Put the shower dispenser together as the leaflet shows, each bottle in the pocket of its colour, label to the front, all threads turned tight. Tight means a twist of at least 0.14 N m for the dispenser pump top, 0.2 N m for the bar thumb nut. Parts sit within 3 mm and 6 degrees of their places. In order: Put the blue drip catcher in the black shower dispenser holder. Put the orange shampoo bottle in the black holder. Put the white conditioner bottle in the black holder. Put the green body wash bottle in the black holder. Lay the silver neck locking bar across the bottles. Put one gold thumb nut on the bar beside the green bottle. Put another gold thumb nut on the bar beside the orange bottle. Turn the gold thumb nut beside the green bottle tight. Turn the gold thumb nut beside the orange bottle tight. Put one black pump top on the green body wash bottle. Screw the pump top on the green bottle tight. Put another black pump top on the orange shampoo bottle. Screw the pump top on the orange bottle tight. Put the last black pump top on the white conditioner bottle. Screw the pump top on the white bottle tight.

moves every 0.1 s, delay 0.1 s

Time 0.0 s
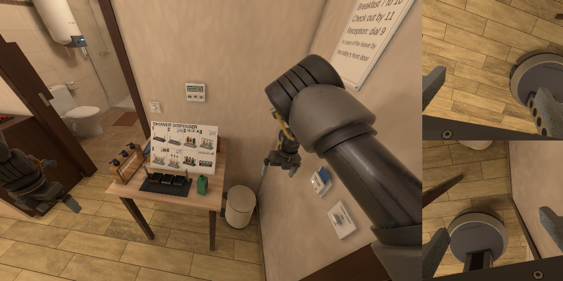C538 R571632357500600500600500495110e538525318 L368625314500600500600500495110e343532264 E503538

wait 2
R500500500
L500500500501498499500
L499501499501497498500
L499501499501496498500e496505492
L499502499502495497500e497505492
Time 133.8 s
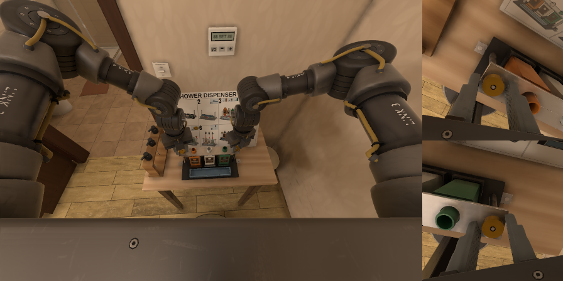C556 R525643335499600500588501548032e581548331 L464642331500600500594500534032e417534331 E500556

R500499499500465500468 L500499500500466499468
R499500499500478500500 L499500500500478500500
hold
R499500500500499500500 L500500500
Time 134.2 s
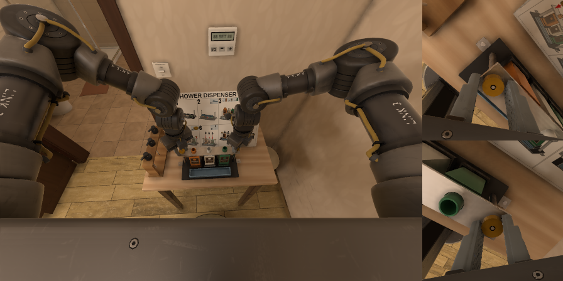C556 R525643335499600500566501575024e580547332 L464642331500600500578500563024e416535331 E500556

hold
hold
R500500500500505500500 L500500500500505500500
R500500500500515500500 L500500499500515500500
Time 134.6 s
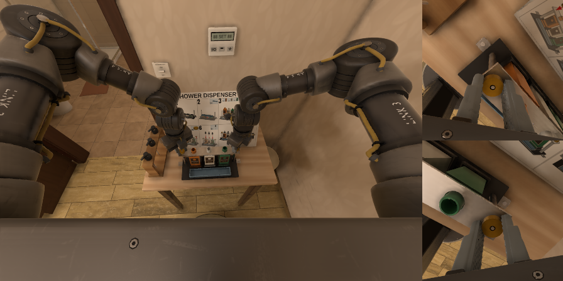C556 R525643335500600500566501575023e580547332 L464642332500600500578500563024e416535331 E500556

R500500500500523500500 L500500499500522500500
R500500499500527500500 L500500499500526500500
R500500499500521500500 L499500500500522500500
R500500499500512500500
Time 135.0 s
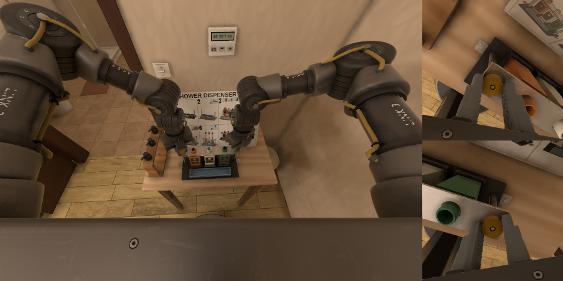C556 R525643335500600500584500554024e581549331 L464642331500600500592500539024e416534331 E500556

R499500500
hold
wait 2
R499500500500500500510
R499500500500500500508
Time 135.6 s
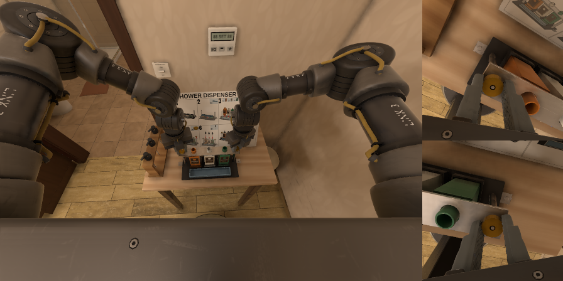C556 R525643335500600500587500549024e581549332 L464642332500600500594500533024e416534331 E500556

hold
hold
R500500500500497500500e499497500
R500500500500481500500e497494500
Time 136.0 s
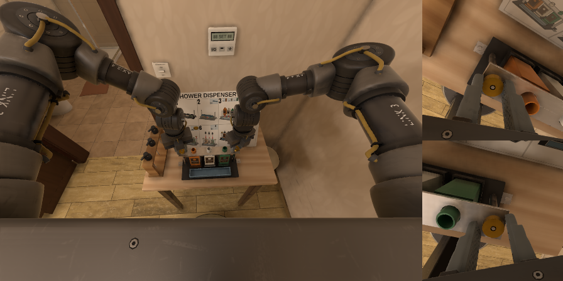C556 R525643335500600500587500550032e580549332 L464642332500600500594500533024e416534331 E500556

R500500500500467500468
R500500499500471500500
hold
hold
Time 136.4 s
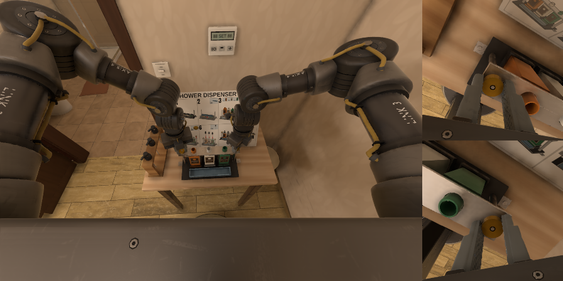C556 R525642335500600500566500575024e580547332 L464642331500600500594500533024e416534331 E500556

R499499500500501500500
R499499500500509500500
R499499500500519500500
R500499500500526500500
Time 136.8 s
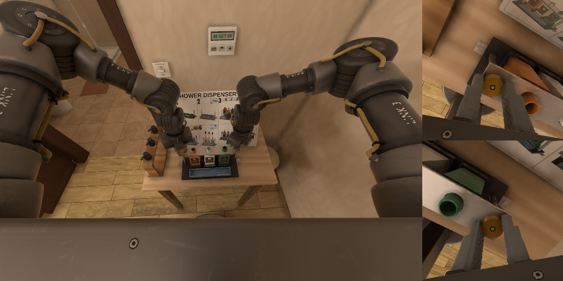C556 R525642335500600500574500568024e580548332 L464642331500600500594500533024e416534331 E500556

R500499499500526500500
R500500499500517500500
hold
hold
